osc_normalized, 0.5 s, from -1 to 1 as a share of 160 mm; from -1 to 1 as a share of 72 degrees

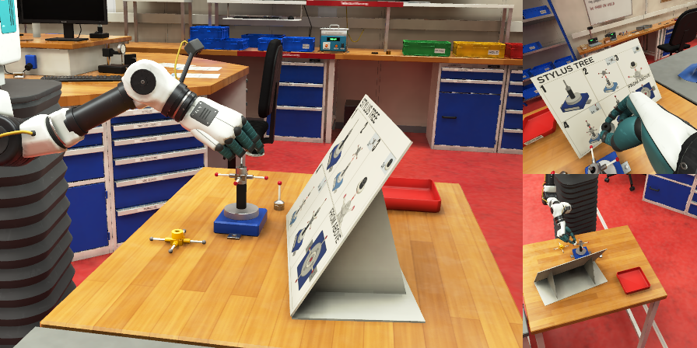R 623 -326 181, 58 47 -67, 63 -78 0, 7, tips 16 30 125, 16 60 126, 7 44 66, -10 41 58, -22 41 53. Base. Camera 619 -1398 437, 2 96 -28, 100 -1 2

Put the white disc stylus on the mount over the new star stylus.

[-0.125, 0.324, -0.127, -0.003, -0.001, 0.029, 1.00, 0.000, 0.000, 0.000, 0.000, 0.000, 0.000, 0.000, 0.000, 0.000, 0.000, 0.000, 0.000, 0.000, 0.000, 0.000, 0.000, 0.000, 0.000]
